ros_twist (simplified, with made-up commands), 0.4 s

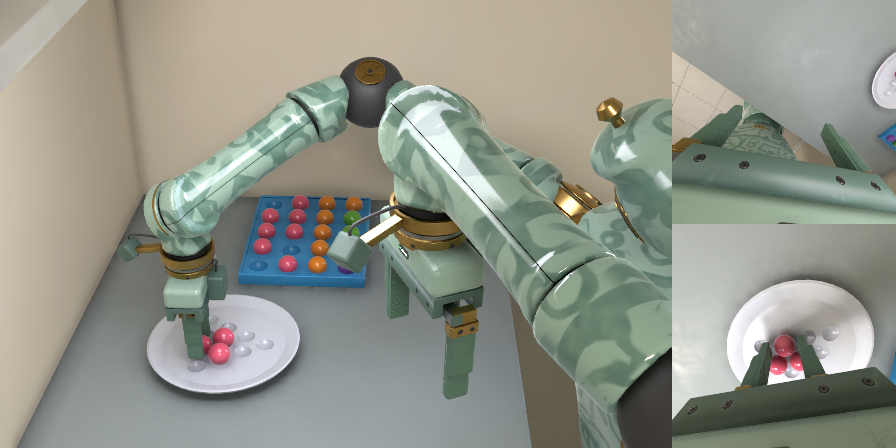R 549 -453 33, 0 0 -100, -41 -91 0, 36. L 407 -66 282, 0 0 -100, 0 -100 0, 110. Base. Camera 704 502 813, -30 -79 -53, -93 36 -1

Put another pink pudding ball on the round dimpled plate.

right_twist: {linear: {x: -0.032, y: -0.043, z: 0.106}, angular: {x: 0.00, y: 0.00, z: 0.00}}
right_gripper: {position: 0.036}
left_twist: {linear: {x: 0.000, y: 0.000, z: 0.000}, angular: {x: 0.00, y: 0.00, z: 0.00}}
left_gripper: {position: 0.110}
cmd_vel: {linear: {x: 0.000, y: 0.000}, angular: {z: 0.000}}
